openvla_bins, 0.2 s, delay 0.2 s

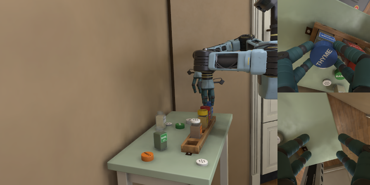R 394 -15 1504, 8 98 16, 71 -16 68, 50, tips 18 -33 131, 19 33 131, -19 33 131, -19 -33 131. L 389 57 1327, 8 98 16, -10 17 -98, 33, tips 20 24 130, 19 -25 130, -19 -26 131, -19 26 131. Base. Camera 420, -7 -98 -17

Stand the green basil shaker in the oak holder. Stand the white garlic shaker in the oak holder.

128 128 128 128 128 128 112 128 128 128 128 128 128 128 128 128 128 128 128 128 122 127 128 119 127 126 128 128 128 128 128 129 128 129 128 128 127 128 128 128 128
